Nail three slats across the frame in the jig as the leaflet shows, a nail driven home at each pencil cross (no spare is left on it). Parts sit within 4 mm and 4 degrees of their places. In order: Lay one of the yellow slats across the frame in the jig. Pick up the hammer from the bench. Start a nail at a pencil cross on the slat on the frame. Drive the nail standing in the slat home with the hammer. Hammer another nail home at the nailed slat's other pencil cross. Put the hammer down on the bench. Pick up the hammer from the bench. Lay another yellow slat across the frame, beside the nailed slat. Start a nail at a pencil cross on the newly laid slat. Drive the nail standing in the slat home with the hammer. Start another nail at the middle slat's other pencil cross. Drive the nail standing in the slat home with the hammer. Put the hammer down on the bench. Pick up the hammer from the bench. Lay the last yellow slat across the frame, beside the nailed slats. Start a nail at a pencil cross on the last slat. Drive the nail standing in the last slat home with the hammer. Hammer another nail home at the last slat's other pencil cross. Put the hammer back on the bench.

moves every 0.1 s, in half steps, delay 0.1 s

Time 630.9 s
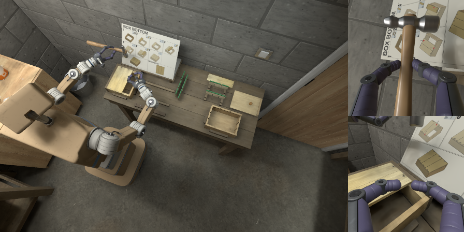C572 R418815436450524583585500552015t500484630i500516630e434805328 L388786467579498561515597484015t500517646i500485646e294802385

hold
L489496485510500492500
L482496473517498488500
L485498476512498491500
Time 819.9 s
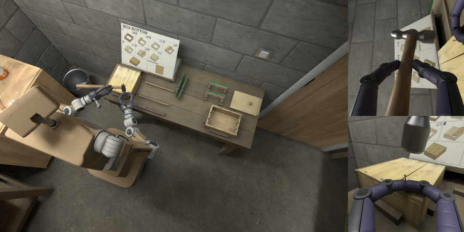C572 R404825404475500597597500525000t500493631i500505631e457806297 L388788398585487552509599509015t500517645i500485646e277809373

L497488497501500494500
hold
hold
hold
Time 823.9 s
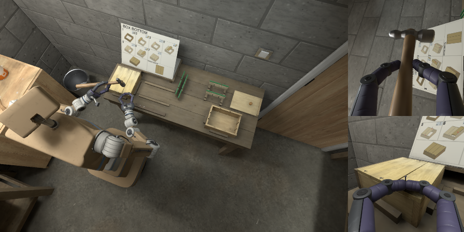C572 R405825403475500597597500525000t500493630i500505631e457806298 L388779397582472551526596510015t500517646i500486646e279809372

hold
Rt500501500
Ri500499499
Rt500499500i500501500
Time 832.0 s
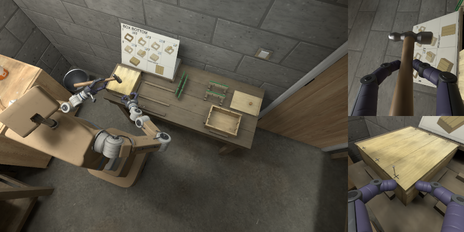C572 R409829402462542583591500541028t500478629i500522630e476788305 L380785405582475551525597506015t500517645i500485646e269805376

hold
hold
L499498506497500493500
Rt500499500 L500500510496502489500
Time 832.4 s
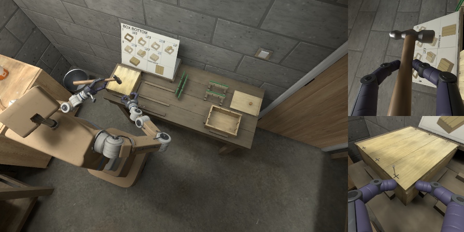C572 R409829402462542583591500541028t500478630i500522630e476788305 L380784405582475551526596506015t500517645i500485646e269805376

hold
L501516496500500502500
L513622472497500530500
L521698452497500549500e509526459
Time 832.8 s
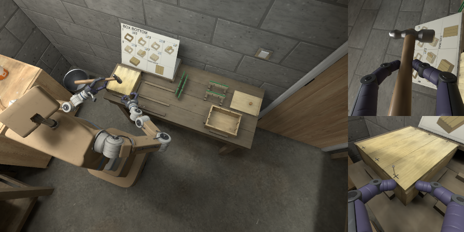C572 R409829402463542583591500541029t500477630i500522630e476788305 L381786407582474551528596504015t500517645i500485646e269805376

Rt500501501 L501538486500500510500e503504497
Rt500501500 L482334535503500460500e495478540
L479334536503500460500
L492454506501500488500
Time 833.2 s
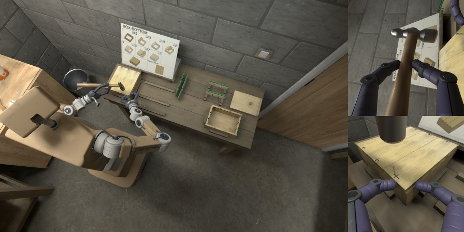C572 R409829402462542583591500541028t500477630i500522630e476788305 L381788406582474551527596505015t500517645i500485646e269805376

L511614472498500528500
L521696452497500549500e509524459
L503542486500500510500e501504494
L482338535503500460500e495478538
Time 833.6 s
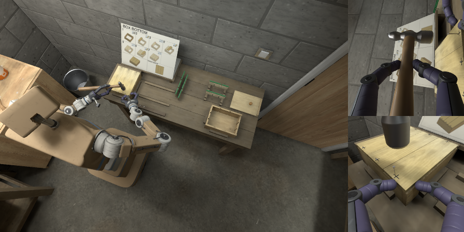C572 R409829402463542583591500541028t500477630i500522630e476788305 L383809402585490551510599503015t500517645i500485647e269808371

L479334536503500460500
L490446508501500486500
L511614470498500528500
L521696452497500549500e509526459
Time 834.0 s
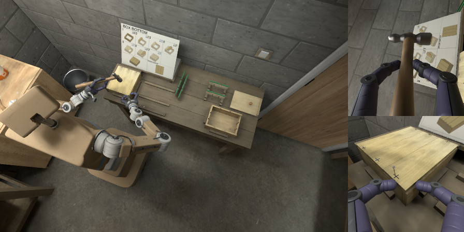C572 R409829402463542583591500541028t500477630i500522630e476788305 L381789406583476551526597504015t500517645i500485646e269806374

L503542486500500510500e501504494
L482338535503500460500e495478538
L479334536503502460500
L492452508501502488500
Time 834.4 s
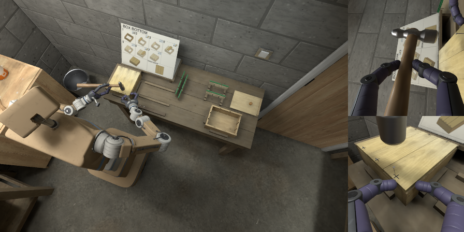C572 R409829402463542583591500541028t500478630i500522630e475788305 L382793405583479551523597504015t500517645i500485647e269806375

L511616472498500528500
L522698450497498549500e512528458
L504540484500500510500
L482338535503500460500
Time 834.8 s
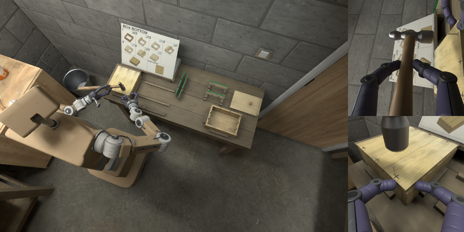C572 R409829402463542583591500541028t500478630i500522630e476788305 L383809402585490551510599503015t500517645i500485647e269808371

L479334538503500460500
L492454506503500488500
L511616470500500529500e503512480
L521696452497500549500e510522463
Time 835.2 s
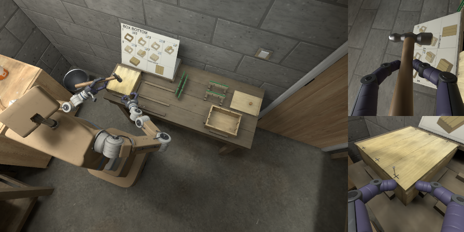C572 R409829402463542583591500541028t500478630i500522630e476788305 L381787407582474551527596504015t500517645i500486646e269805375

L503534488500500508500e501504494
L481334537501500459500e493478537
L479332538501500459500
L489424514
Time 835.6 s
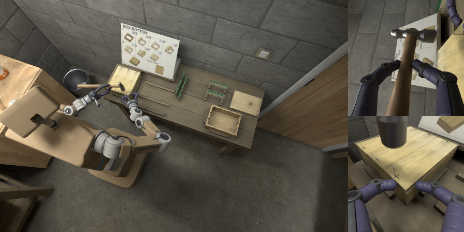C572 R409829402463542583591500541028t500478630i500522630e475788305 L382795405584480551522598504015t500517645i500485647e269806375

hold
L498494498503500497500
hold
Rt500500501
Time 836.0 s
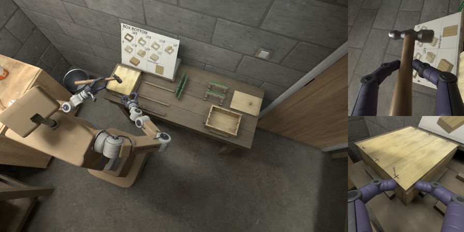C572 R409829402463542583591500541028t500478630i500522630e476788305 L381785407582473551529596504015t500517645i500485646e269805376

hold
L497496493
L501518486501500504500
L514624464499500533500
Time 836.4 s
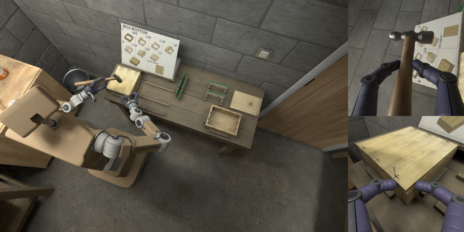C572 R409829402463542583591500541028t500478630i500522630e476788305 L381785406582472551529595505015t500517645i500485646e269805376

L523696452497500551500e511524460
L503534488500500508500e503504497
L480334534503500460500t500474487i500540474e493478539
L477334536503500460500t500472486i500537476
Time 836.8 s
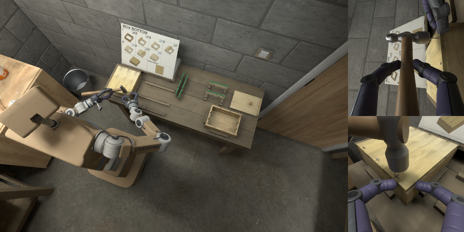C572 R409829402463542583591500541028t500477630i500522630e476788305 L383806401585487551512599504015t500518646i500486646e270808371

L490452508501500488500i500539474
L513616470498500528500i500537476
L523698452495500548500e511526460
L503542486500500510500e503504497
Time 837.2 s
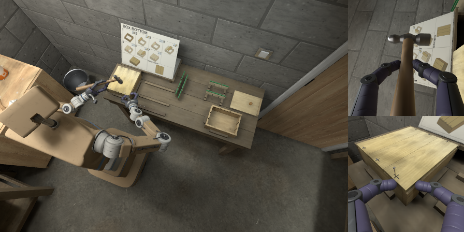C572 R409829402462542583591500541028t500477630i500522630e476788305 L382797404584481551519598504015t500518646i500486646e269807373

L480338534505500460500e493478537
Rt500500499 L477336536503502460500
L490446508501500486500
L513616470498500528500
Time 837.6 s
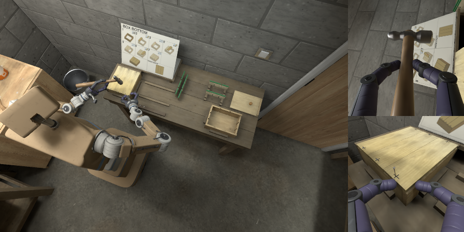C572 R409829402462542583591500541028t500477630i500522630e476788305 L381787406582474550527596505015t500518646i500486645e269805376

L525696452495500548500e513526460
L503540486500500510500e503504495
L478334534505500460500e492478537
L477332536505500460500e495476538
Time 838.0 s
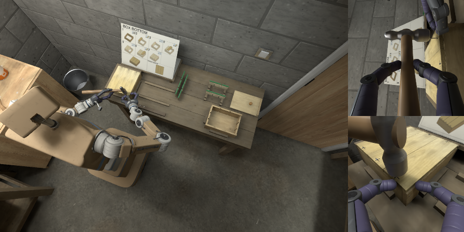C572 R409829402463542583591500541028t500477630i500522630e476788305 L383807401585488551511599504015t500519646i500487645e269808371

L492454506501500488500
Rt500500501 L513614472498500526500
L523696452495500548500e512528458
L503538488498500508500i500535478e503506495
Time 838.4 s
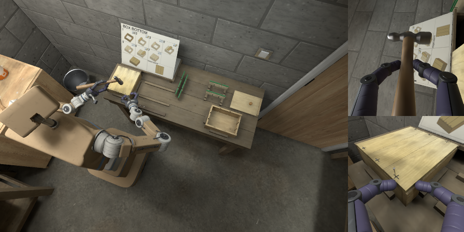C572 R409829402463542583591500541028t500477630i500522630e475788305 L382797403584482551519598504015t500518646i500487645e269806373

L480340534505500460500t500471485i500537476e493478537
L477334536505500460500t500471485i500535478
L490448508501500486500i500537476
L513616470498500528500
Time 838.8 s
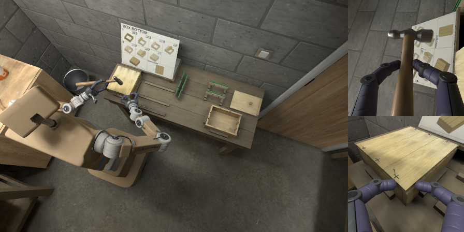C572 R409829402462542583591500541029t500477630i500522630e475788305 L381787406582474551527596505015t500518646i500486645e269805376

L525698452495500550500e513526460
L505542487498500510500e503504497
L480336534503500460500e491478539
L477334536505500460500i500535478
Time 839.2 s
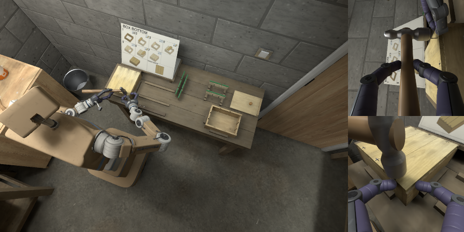C572 R409829402463542583591500541028t500477630i500522630e475788305 L383807401585488551512599504015t500518646i500487645e270808371

L490450508503500486500i500537476
L513614470498500528500
L523696452495500548500e511526460
L503538488500500508500e503504497
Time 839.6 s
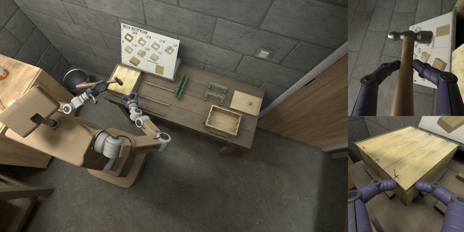C572 R409829402463542583591500541028t500477630i500522630e476788305 L382798403584482551518598504015t500518645i500486645e269807373

L480338534503500460500e492478537
L477336536503500460500t500471486i500536478e493476537
L487432511e498490516
L496486499e500500502
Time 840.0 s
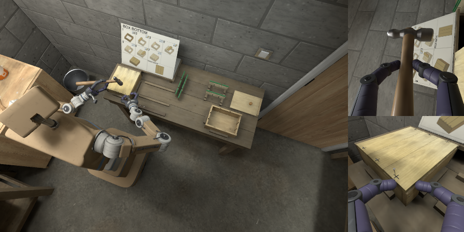C572 R409829402462542583591500541029t500477630i500522630e475788305 L381787406582474551527596505015t500518645i500486645e269805376

hold
Rt500501500
hold
hold
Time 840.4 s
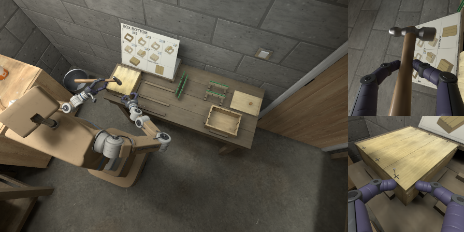C572 R409829402463542583591500541029t500477630i500522630e475788305 L380786406582473551528596505015t500517645i500485646e269805376

L501496506497502497500
L503496513493502496500
Rt500501499 L502496511495500497500
L502516498498500502500
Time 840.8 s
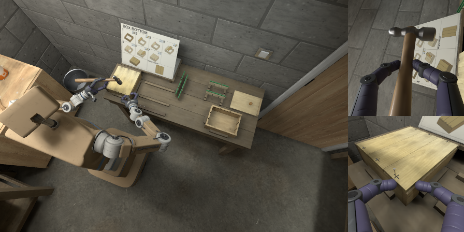C572 R409829402463542583591500541028t500477630i500522630e475788305 L381786407582474551529596503015t500517645i500485646e269805377

L511624470499500531500
L518696449499500549500e509526459
L502540484500500510500e503504495
L484336535501500461500t500474487i500539475e495478538
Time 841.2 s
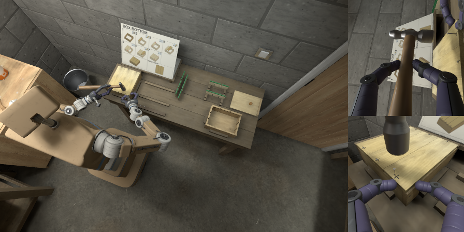C572 R409829402463542583591500541028t500478629i500522630e475788305 L383810402585490551510599501015t500516645i500484646e270808371

Rt500500501 L483332539501500459500
Rt500499501 L492450508501500486500
L509614471500500527500
L520694449499500549500e509524461
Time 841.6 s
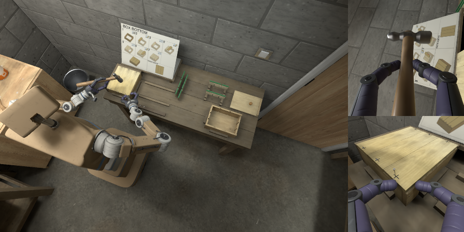C572 R409829402462542583591500541028t500478629i500522630e476788305 L381788408582475551528596502015t500518646i500486646e269805376

L504540484500500510500t500472486i500536478e503502497
L483336537501500459500e493476539
L480330541501502459500
L492450508501502488500i500537476
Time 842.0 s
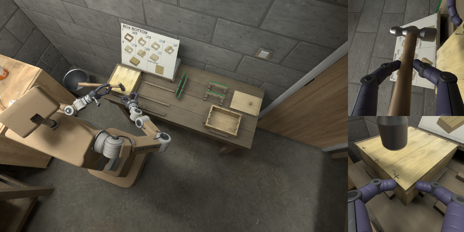C572 R409829402463542583591500541028t500477630i500522630e475788305 L382795406583480551522597501015t500518645i500485646e269806375

L509614469500498527500
L520696449499498547500e512530456
L503538486500500508500e503504497
L481334537501500459500e493476539
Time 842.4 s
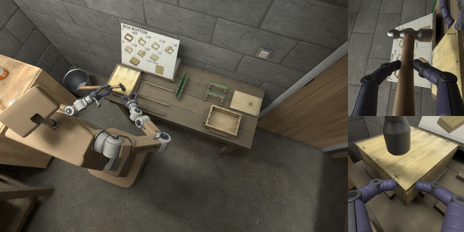C572 R409829402463542583591500541029t500477630i500522630e476788305 L384810402585491551510600501015t500517646i500485646e270808371

L481330539501502459500i500535478e493476539
L492446508501502488500e497494512
L511616470500500529500e502516474
L520696449499498549500e512526458
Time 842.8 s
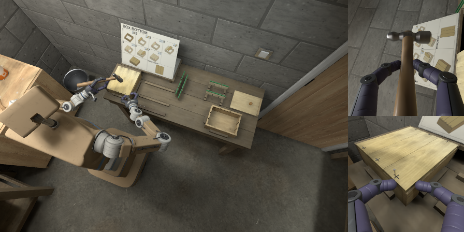C572 R409829402462542583591500541028t500477630i500522630e476788305 L381788407583476551527596501015t500518646i500486645e269805377

Rt500501500 L501542486500500510500
L481336537501500459500
L481334537501500459500
L492450508501500486500
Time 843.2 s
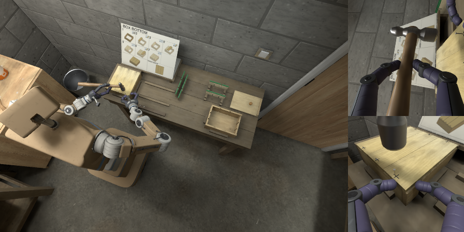C572 R409829402463542583591500541028t500478630i500522630e475788305 L382795406584481551522598501016t500518645i500485646e269806374

L511618470500500529500e502512482
L520696449499500549500e512522466
L503536486500500508500e501504494
L481336537501500459500i500538476e494478536
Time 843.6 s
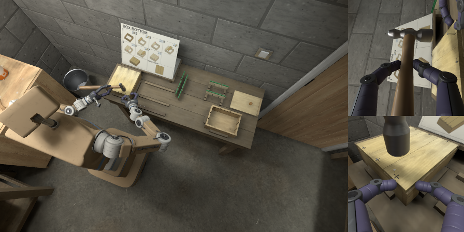C572 R409829402463542583591500541028t500478630i500522630e475788305 L384812401586492551508600501015t500518646i500486645e270808372

L481334539501500459500t500471485i500536478
L492450508501500488500
Rt500499500 L511616470500500529500
Rt500499501 L519696451499500549500e509526459
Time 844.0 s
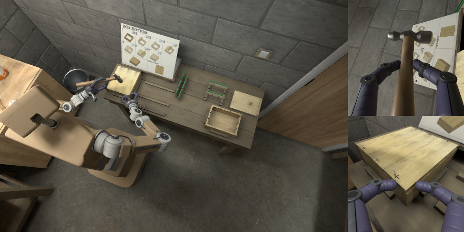C572 R409829402462542583591500541028t500478630i500522630e475788305 L381788407582476551527596501015t500518646i500486646e269805376

L501536486500500508500e503504497
L482340535501500461500i500539475e493478537
L481330539501502459500i500537477
Rt500501500 L492454506501502488500t500473487i500539475
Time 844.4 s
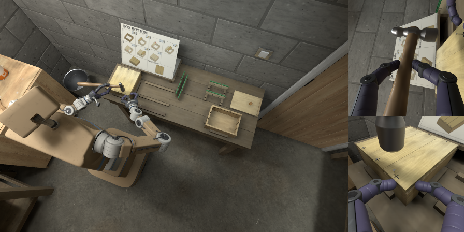C572 R409829402463542583591500541029t500477630i500522630e476788305 L382795406583480552522597501015t500516645i500484647e269806375

L511614470500500527500
L520696449499500549500e514528458
Rt500501499 L503542486500500510500e503504495
L483336537501500459500e495478538
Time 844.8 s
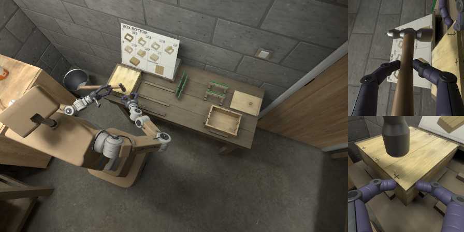C572 R409829402463542583591500541028t500477630i500522630e476788305 L384811402586492551509600501015t500517645i500485646e270808371

L481336537501500459500t500471485i500536477e497478538
L489426514e500490516
Rt500500501
hold
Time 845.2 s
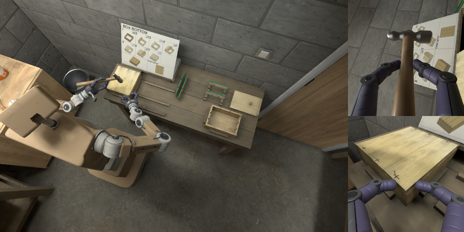C572 R409829402463542583591500541028t500478629i500522630e476788305 L381787408582475551529596501015t500517646i500486646e269805377

hold
hold
R503490488
R510480476502500500500
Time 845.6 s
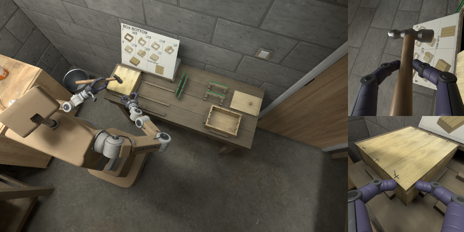C572 R409829402463542583591500541028t500478630i500522630e476788305 L381787408582475551529596501015t500517645i500485646e269805377

R516466458509494504500
R519450443517488508500
R523442434522484511500
R523444437524484512500 L498494498500500498500
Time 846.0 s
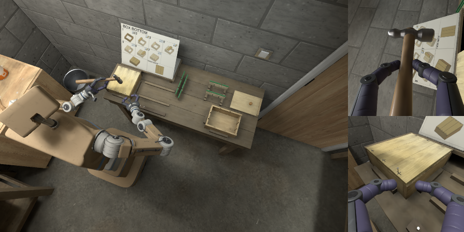C572 R413822394458536583589500545028t500478630i500522630e480783296 L381787408582474551529596501015t500517645i500485646e269805377

R513462460517488508500
L498496500
hold
hold
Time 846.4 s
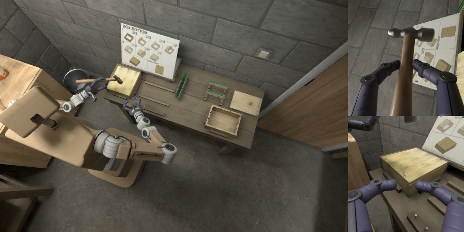C572 R416814386450524583585500552028t500478630i500522630e484776287 L381787408582474551529596501015t500517645i500485646e269805377

L497496493502500500500
L497496487503500503500
L496496491
L500516492501498504500
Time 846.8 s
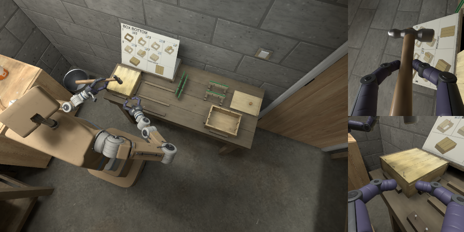C572 R416815386450524583585500552028t500478630i500522630e484776287 L381787407583475551528596503015t500517645i500485646e269805376

L513624470497498530500
L521698452495500550500e511526460
L501538486500500510500e500502498
L480338534503500460500i500539475e491476539
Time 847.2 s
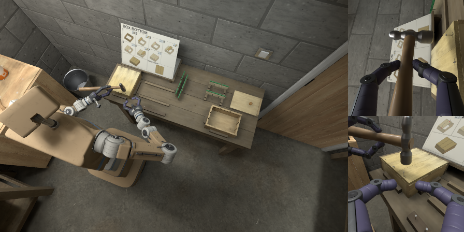C572 R416815386450524583585500552028t500478630i500522630e484777287 L384812400586494551506600501015t500517646i500486645e270808372

R498496500 L479336536503502460500i500537477e493478537
L491446510501500486500
L511616472498500528500
L521696452497500549500e512524458
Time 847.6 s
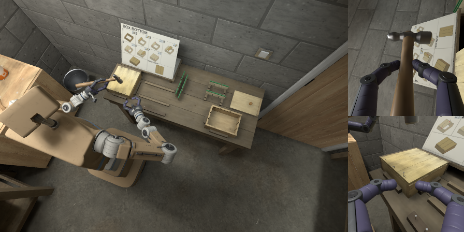C572 R416815386450524583585500552028t500478630i500522630e484776287 L381789406583477551525597503015t500517645i500485646e269805376

L503534486500500508500e503502497
L480338534503500460500e491478539
L477334538503500460500
L490452508501500488500i500539475
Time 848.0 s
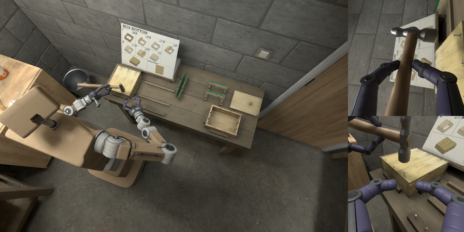C572 R416814386450524583585500552028t500478630i500522630e484776287 L382795404584481551520598503015t500516645i500484647e269806375

L511614470498500528500
L521696452497500549500e514526458
L503536488500500508500e503502497
L480340534503500460500e492476537
